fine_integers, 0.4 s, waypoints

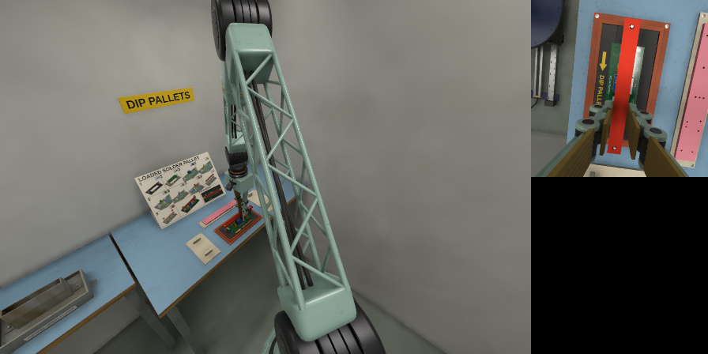R 622 -331 82, -1 -1 -100, 100 1 -1, 21. Base. Camera 39 144 803, 55 -62 -56, -75 -66 0
62191,-33068,8244,-22096,-22314,228,2101,0,0,0

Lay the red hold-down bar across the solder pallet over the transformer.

62201,-33079,7513,-22103,-22317,214,1545,7,5,0
